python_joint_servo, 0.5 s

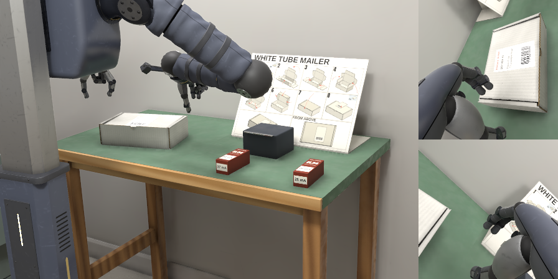R joints 31 45 -67 126 -7 -70 71, 481 -121 955, 34 5 -94, 93 12 35, 60, tips 15 9 125, 24 84 125, 6 85 126, -10 40 66, -22 39 60. L joints 37 67 -55 119 66 -48 -3, 455 225 967, 4 2 -100, -66 75 -1, 60, tips 15 -9 124, 24 -84 125, 6 -84 125, -10 -40 66, -22 -39 60. Torso joints 801. Base. Camera -1080 -984 1355, 85 44 -28, 45 -89 -4
right.servo_j([0.541, 0.786, -1.166, 2.201, -0.130, -1.223, 1.244])
right.gripper.move(0.060)
right.move_thumb(0.015, 0.009, 0.125)
right.move_index(0.024, 0.084, 0.125)
right.move_middle(0.006, 0.085, 0.126)
right.move_ring(-0.010, 0.040, 0.066)
right.move_little(-0.022, 0.039, 0.060)
left.servo_j([0.642, 1.170, -0.959, 2.074, 1.153, -0.836, -0.051])
left.gripper.move(0.060)
left.move_thumb(0.015, -0.009, 0.124)
left.move_index(0.024, -0.084, 0.125)
left.move_middle(0.006, -0.084, 0.125)
left.move_ring(-0.010, -0.040, 0.066)
left.move_little(-0.022, -0.039, 0.060)
torso.move(0.801)
base.move(0.000, 0.000, 0.000)

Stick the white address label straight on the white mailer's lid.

right.servo_j([0.541, 0.785, -1.167, 2.199, -0.130, -1.223, 1.244])
right.move_middle(0.006, 0.085, 0.125)
right.move_ring(-0.010, 0.041, 0.065)
left.servo_j([0.590, 1.280, -0.916, 2.080, 1.136, -0.786, 0.123])
left.move_thumb(0.015, -0.010, 0.124)
left.move_little(-0.021, -0.039, 0.060)
